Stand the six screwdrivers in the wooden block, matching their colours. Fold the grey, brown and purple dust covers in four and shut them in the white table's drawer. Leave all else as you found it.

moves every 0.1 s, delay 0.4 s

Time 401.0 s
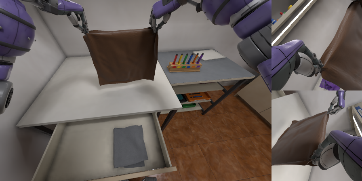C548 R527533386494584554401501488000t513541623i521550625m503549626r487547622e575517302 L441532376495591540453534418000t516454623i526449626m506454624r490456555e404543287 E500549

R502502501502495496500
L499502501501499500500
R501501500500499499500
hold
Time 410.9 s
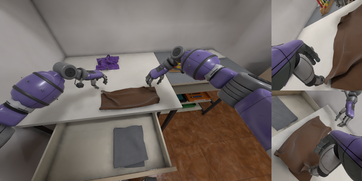C548 R532604361498599516403502477040t515519624i521574625m504574625r487575622e584550295 L445604358498599515433510426040t515481624i524425625m507426625r490460566e398564267 E500549

R478517488507508503500e509509490
R484521492504505502500e502511494
R491526497502503501500e495513497
R498527503e492513498
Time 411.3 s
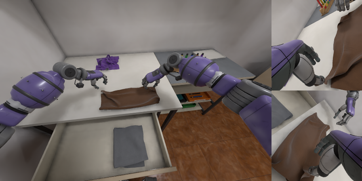C548 R524610357497597524401500488040t515519624i521574625m504574625r487575622e589554290 L445604358498599515433510426040t515481624i524425625m507426625r490460566e397564267 E500549

R504523508e490511500
R511514514e491506502
R517504520
R520500522
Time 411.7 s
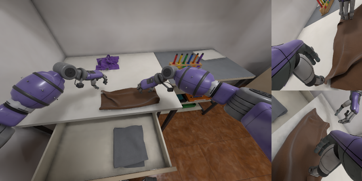C548 R518619355497596529400499495040t515519624i521574625m504574625r487575622e588559289 L445604358498599515433510426040t515481624i524425625m507426625r490460566e397564267 E500549

R521500523
R520500523
R520500523500500500500
R520500523
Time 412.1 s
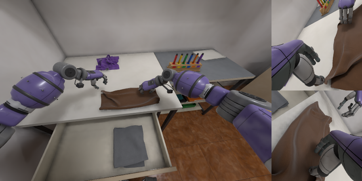C548 R523625362497596529400498495040t515519624i521574625m504574625r487575622e584561290 L445604358498599515433510426040t515481624i524425625m507426625r490460566e397565267 E500549

R519498523
R515491517
R510482512
R504476505 L500500499
